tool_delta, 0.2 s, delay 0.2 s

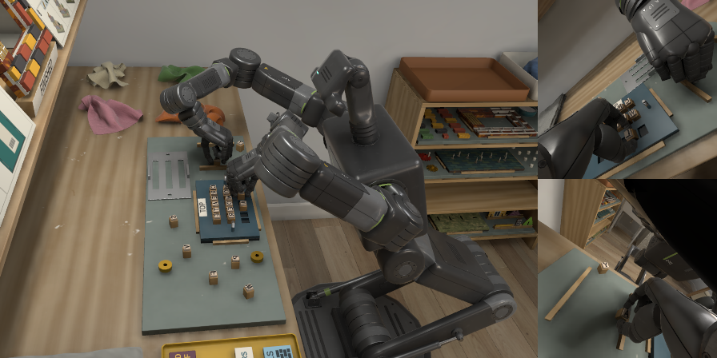R -76 853 1260, 0 100 0, 100 0 7, 11, tips 15 28 124, 15 65 126, 7 44 75, -10 41 66, -21 39 60. L -4 846 1105, 0 100 0, 98 0 18, 8, tips 15 -31 124, 16 -62 126, 7 -45 63, -10 -43 56, -22 -41 51. Base. Camera 894, 5 58 81, 100 -8 0

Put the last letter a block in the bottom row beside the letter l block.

R500500502500500500489t500506500i501492499m500500500r500500500l501500499 L500500480500500500510t500508500i499491500m500502503r500502504l500501503 B500500500
